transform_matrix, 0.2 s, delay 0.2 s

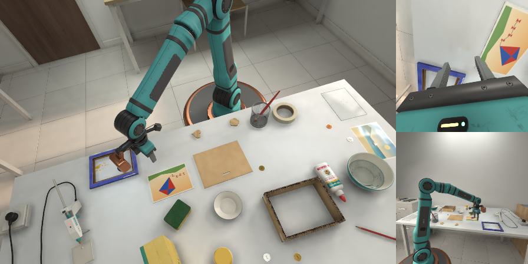R 529 -393 72, 0 -1 -100, 71 70 -1, 59. Base. Camera 998 -122 890, -56 -5 -82, 5 99 -10
matrix: -0.704 0.711 -0.001 0.529 0.711 0.704 -0.006 -0.393 -0.003 -0.005 -1.000 0.072; gripper: 0.059
base: 0.000 0.000 0.000

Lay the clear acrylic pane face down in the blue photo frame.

matrix: -0.886 0.464 0.004 0.551 0.464 0.886 0.003 -0.271 -0.002 0.005 -1.000 0.082; gripper: 0.063
